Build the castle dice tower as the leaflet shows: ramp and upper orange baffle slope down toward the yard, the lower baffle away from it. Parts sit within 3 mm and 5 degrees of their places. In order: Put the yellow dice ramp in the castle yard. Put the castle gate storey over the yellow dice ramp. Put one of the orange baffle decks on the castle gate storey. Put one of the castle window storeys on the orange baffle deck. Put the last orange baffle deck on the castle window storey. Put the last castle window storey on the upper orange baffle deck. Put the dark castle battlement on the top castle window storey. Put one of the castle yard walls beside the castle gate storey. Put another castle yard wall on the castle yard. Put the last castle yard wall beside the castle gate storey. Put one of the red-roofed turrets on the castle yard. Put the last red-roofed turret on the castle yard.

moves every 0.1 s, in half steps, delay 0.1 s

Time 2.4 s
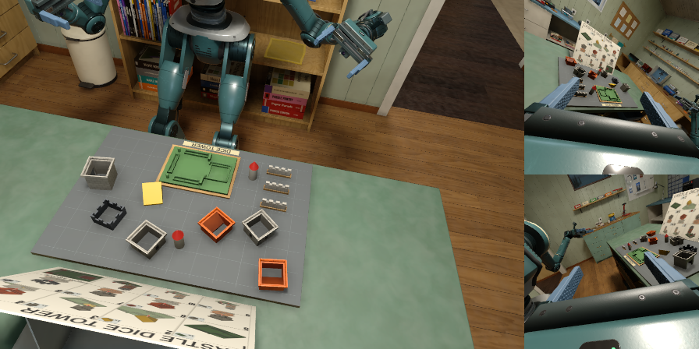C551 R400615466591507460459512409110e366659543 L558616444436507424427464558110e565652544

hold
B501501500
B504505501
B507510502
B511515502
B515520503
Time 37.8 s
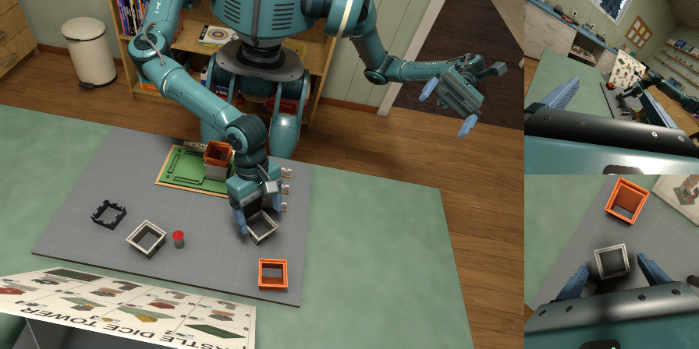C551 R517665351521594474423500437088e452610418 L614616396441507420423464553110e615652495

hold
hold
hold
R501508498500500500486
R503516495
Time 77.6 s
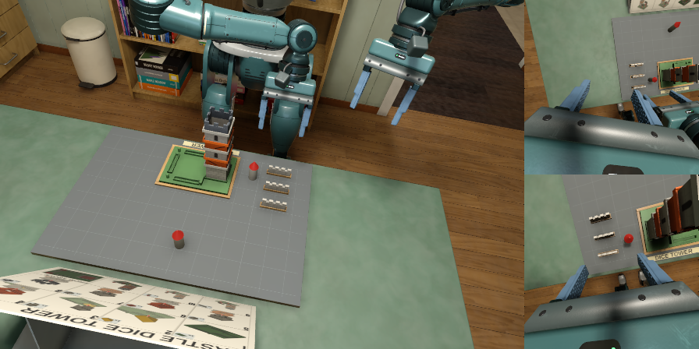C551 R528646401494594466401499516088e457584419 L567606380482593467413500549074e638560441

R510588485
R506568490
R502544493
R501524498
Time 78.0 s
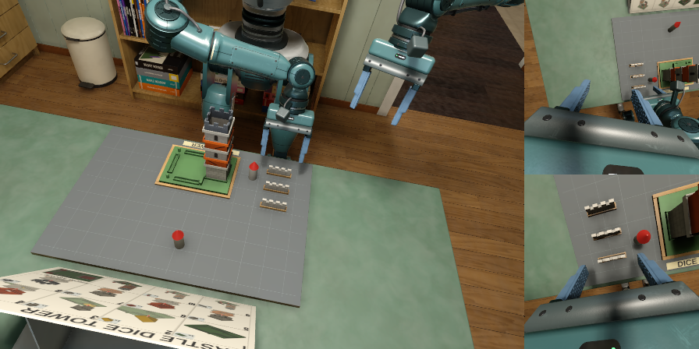C551 R530664398494594466401500517088e461593422 L567606380482593467413500549074e638560441

hold
R500502500
hold
hold
hold
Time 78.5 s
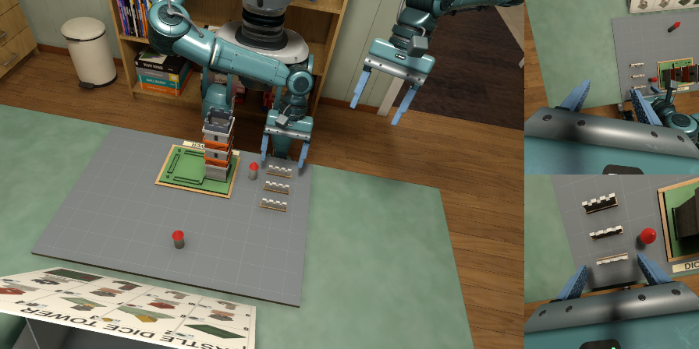C551 R531667398494594466401500516088e462595423 L567606380482593467413500549074e638560441

R498506494502500499486
R497512490
R497518490
R500522494
R501522496
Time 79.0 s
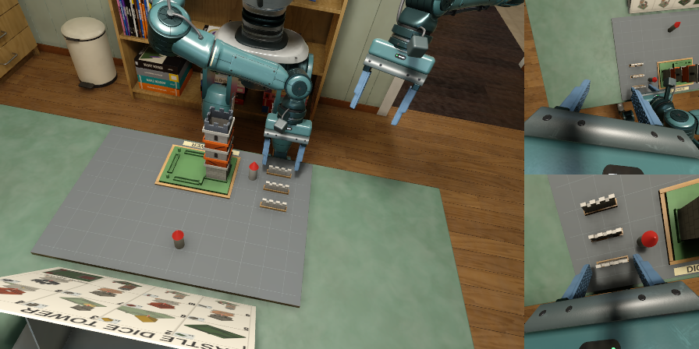C551 R530669396494594467401500516074e462596423 L567606380482593467413500549074e638560441

R499518498
R500510500
R500506500
hold
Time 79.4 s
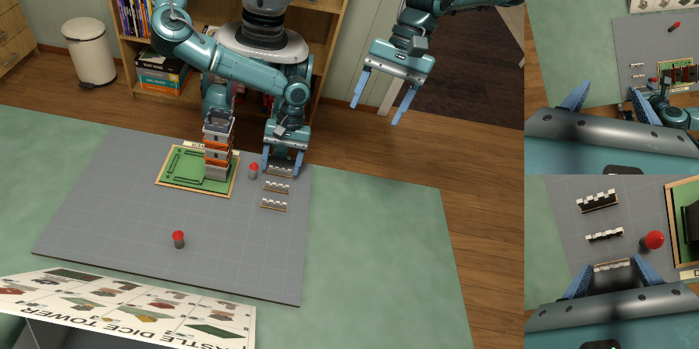C551 R530673396494594467401500516074e463598424 L567606380482593467413500549074e638560441

hold
R500500500500500500480
hold
hold
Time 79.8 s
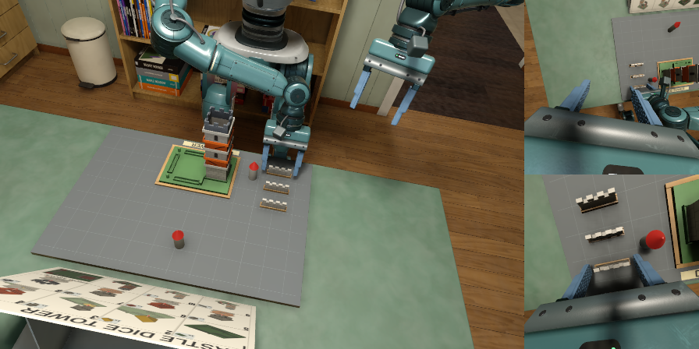C551 R530674396494594467401500516071e463598424 L567606380482593467413500549074e638560441

hold
hold
hold
R500500500500500500493
R500500500500500500504
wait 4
R500490500
R499478504
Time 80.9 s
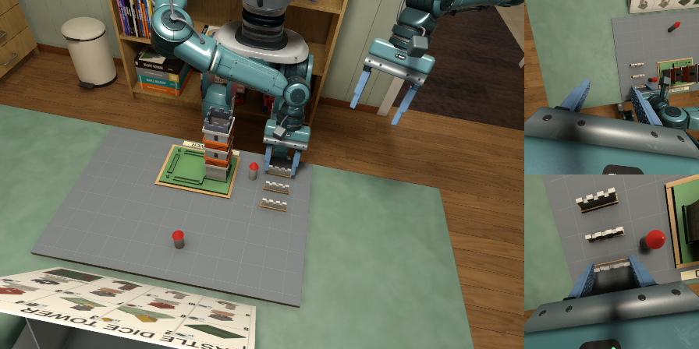C551 R530674396494594467401500516059e463598424 L567606380482593467413500549074e638560441

R494468522
R486468546
R475474574
R466484593
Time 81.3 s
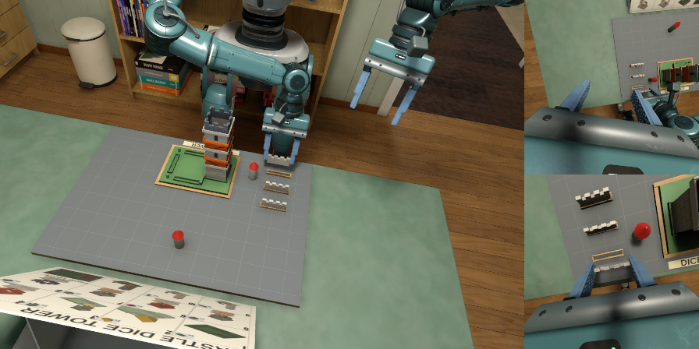C551 R528667402495594467401500516059e460596423 L567606380482593467413500549074e638560441

R456492604
R449494599
R437496593e456506506
R425496581e448502506
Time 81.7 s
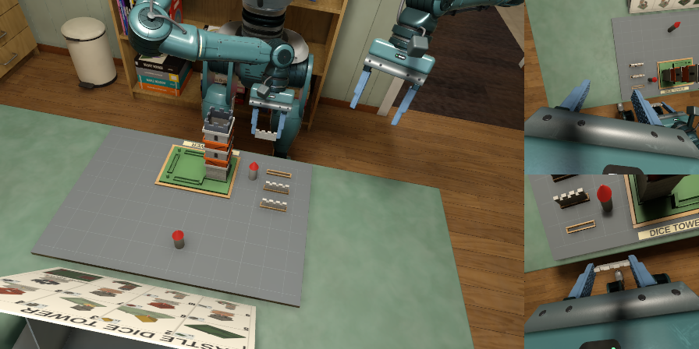C551 R519665423495594466401501516059e451598423 L567606380482593467413500549074e638560441

R409498559e427494508
R400500528
R397502489
R403504459
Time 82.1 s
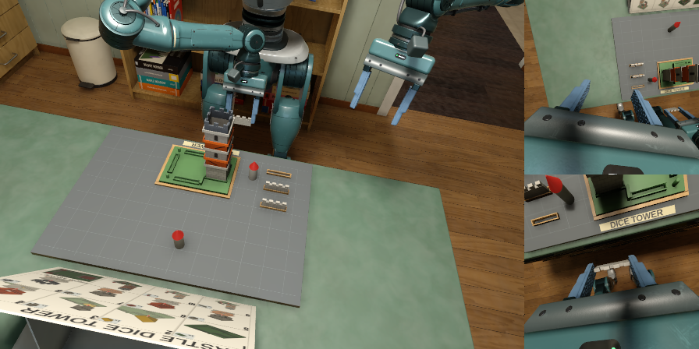C551 R500664433495594467401500516059e436596425 L567606380482593467413500549074e638560441

R413504435e408448522
R424504422
R438506420498498501500
R448506425
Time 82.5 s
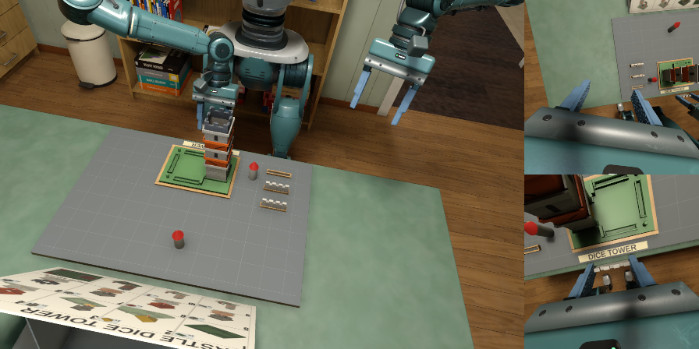C551 R482665419495594467401500516059e417587430 L567606380482593467413500549074e638560441

R461504436
R474504453e485480504
R486502473
R493502490
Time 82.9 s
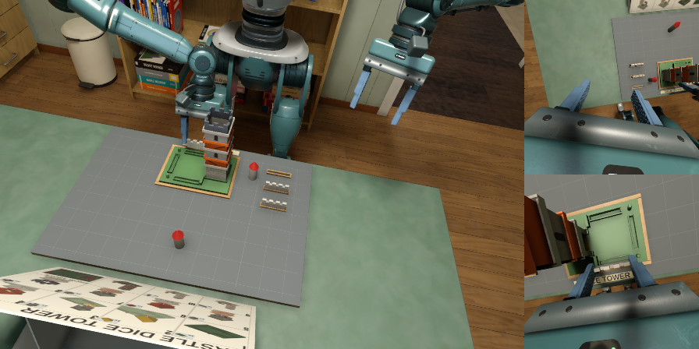C551 R475666407495594466401500515059e410582433 L567606380482593467413500549074e638560441

hold
R500500500
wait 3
R500504500500502500500
R501508502502502499500
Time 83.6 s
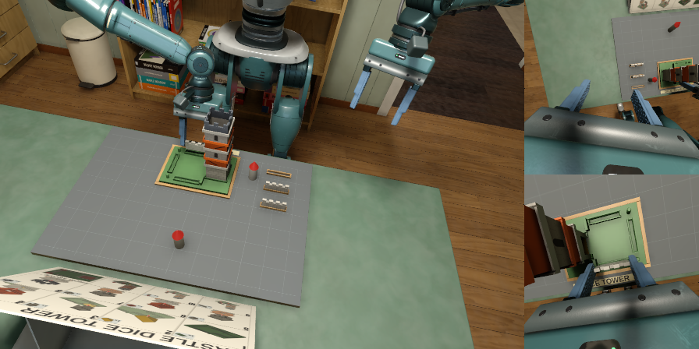C551 R474667406495594466401500516059e410582433 L567606380482593467413500549074e638560441

R499510502
R499510502
R500512500
R500512500
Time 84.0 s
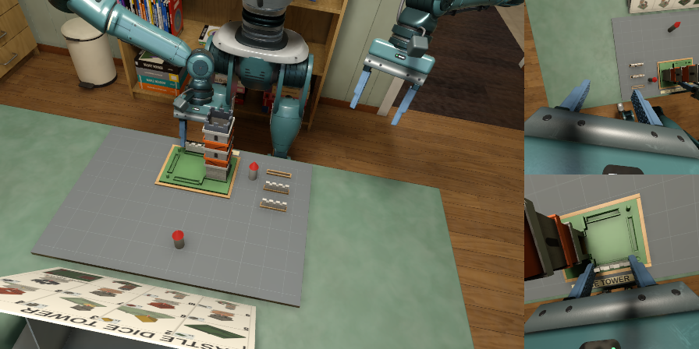C551 R474669407495594467401500516059e410583433 L567606380482593467413500549074e638560441

R500512500
R500512500
R500508500
R500504500
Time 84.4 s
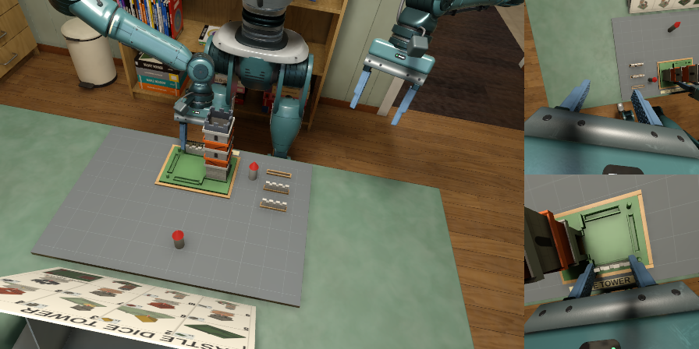C551 R474671407495594467401500516059e411584433 L567606380482593467413500549074e638560441

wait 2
R500500500500500500515 L494510500500504500460
R500498500 L485522500500512500500
R500490500 L471540502501522498500
R498478501 L459554501501534498500
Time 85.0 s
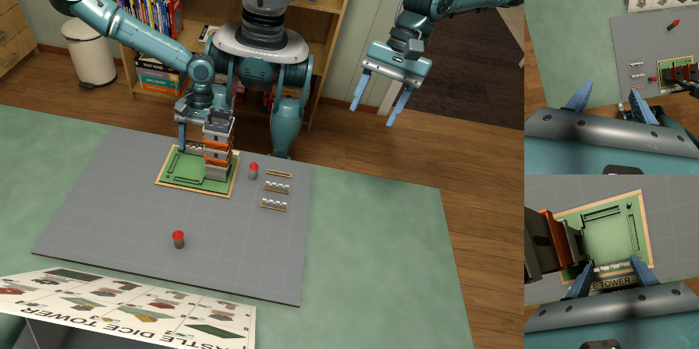C551 R474671407494594467401500516070e411585433 L566609380481593468415500552061e638560441

R488460503 L443572504501544498500
R473446508e469462515 L433582504503550497500
R446442513e447448534 L428586504503554497500
R419448516498500501500 L430586503501554498500
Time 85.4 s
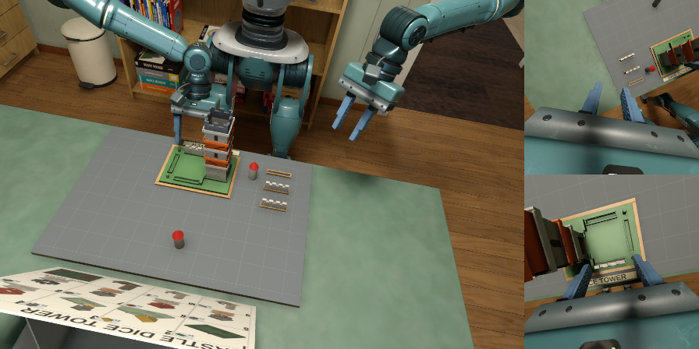C551 R472664408495594467401500516074e407580435 L555622380474594476434501575034e633563432

R407456516 L433586504501554498500
R402462513498500501500 L435590506501554498500
R398466506e433460596 L441594504501554496500
R396468500498500501500e445464599 L449596504501554496500
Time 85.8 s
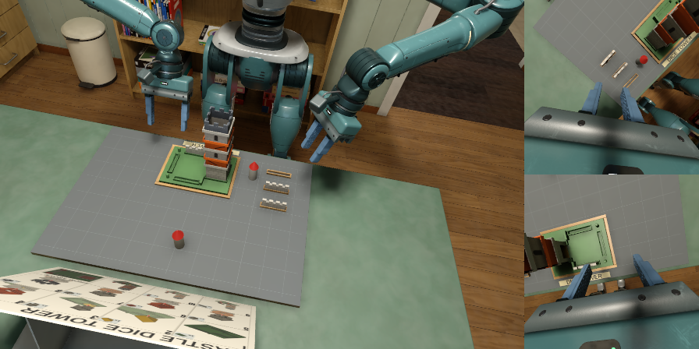C551 R454654411495594466401500516074e392570450 L541641381469595489468500595034e622569420

R398470493 L459590503499550498500
R396472486499500502500 L469584502499544498500
R395476475 L480566503499534498500e459528478
R400480468498500501500 L488548501499524498500
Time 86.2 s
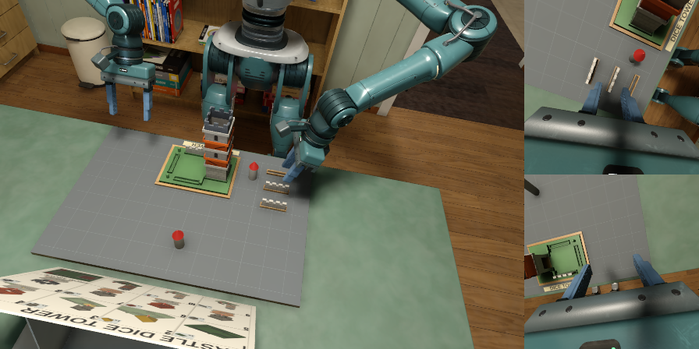C551 R432647410494593465401500516074e381565471 L532660382470595501503500600034e610577411

R410484461498500501500 L494526500499514498500
R424490459 L498514501
R444498462499500502500 L500504500498502501500
R463502471
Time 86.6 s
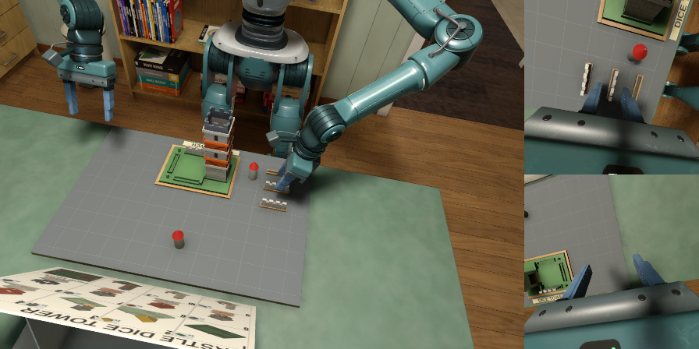C551 R413644402494593464401500516074e379564480 L530667382471596505515500599034e606580409

R481502483498500501500 L500498500500500500500
R492502492
R495502497 L499498498
hold
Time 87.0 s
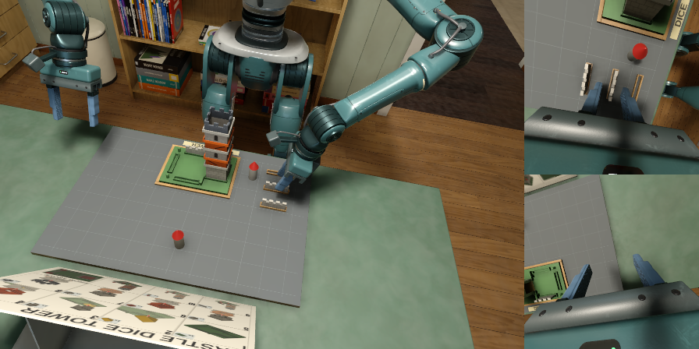C551 R408645398494593463401500516074e379564479 L530667382471596504516500599034e606580409

hold
hold
L499508502500500500486
L495516505
L493524506502500499500
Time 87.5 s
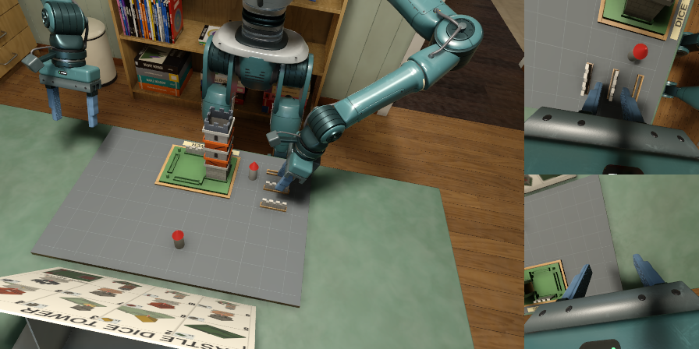C551 R407645398494593463401500516074e379564479 L530668382471596504516500599030e606580409

L495526505
L499524504
L501520502
L500514500
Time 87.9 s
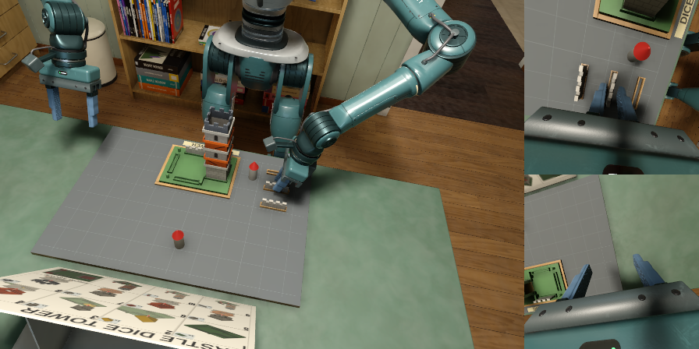C551 R407645398494593463401500516074e379564479 L529673383471596505516499599020e604583409

L498508501
hold
L500502500
L500500500500500500480
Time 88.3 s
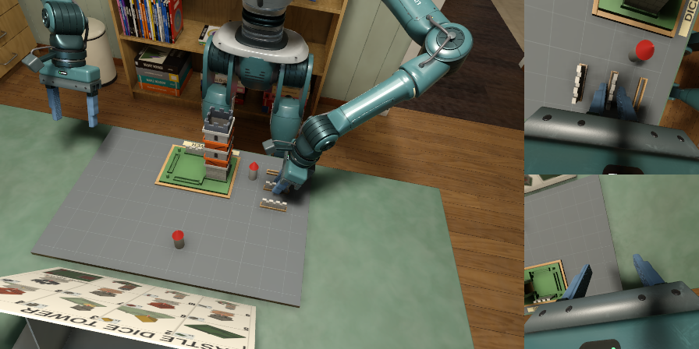C551 R407645398494593463401500516074e379564479 L529675383471596505516499599020e603584409

L500500500
L499500498
hold
hold
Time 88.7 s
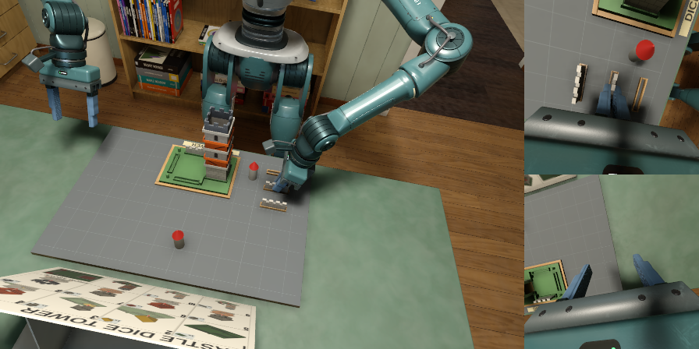C551 R407645398494593463401500516074e379564479 L529675383471596505516499599006e603584409

hold
L500490500
L500474500
L500448500500496500500
L499426502502490499500
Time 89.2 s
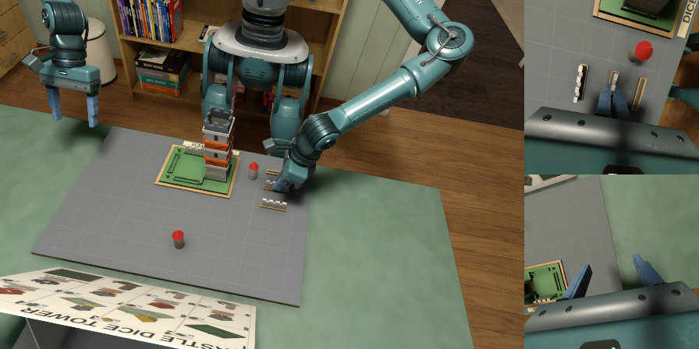C551 R407645398494593463401500516074e379564479 L529672383471596505515499599005e604583409

L496408507500480500500
L493400512500470500500e524448506
L486396518500466500500e520446505
Re501494498 L480394524502464499500e513448503
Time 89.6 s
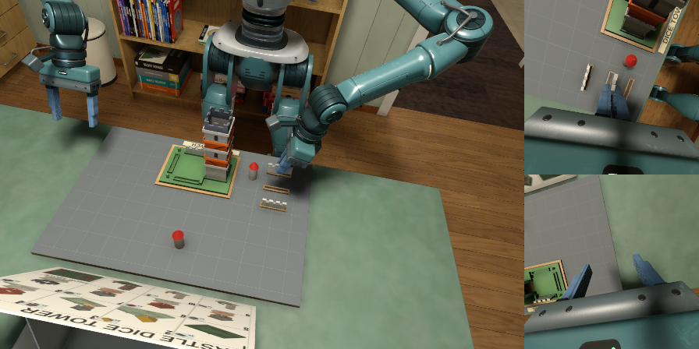C551 R407645398494593463401500516074e379564479 L528655385471596501502500600005e609574410

L474398532502464501500e506452500
L470402540501466502500
L461406546500466500500
L451412549500466500500
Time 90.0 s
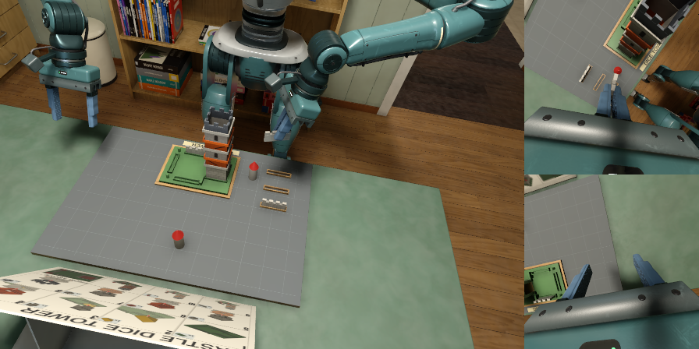C551 R407645398494593463401500516074e379563479 L523633391471596494477499597005e610564410

R500500500 L440422552502466499500
L430434555502466499500
L418452554500466500500e407454466
L406470551501466502500
